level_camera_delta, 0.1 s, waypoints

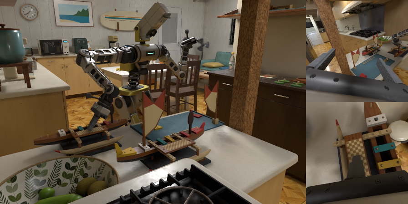R -306 430 982, -49 81 -32, -55 0 84, 0. L 282 66 1700, 0 7 -100, -92 38 3, 110. Base. Camera 1276, 0 29 96, 100 0 0

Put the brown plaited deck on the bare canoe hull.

R499491499501500499500 L500499499 B500500500
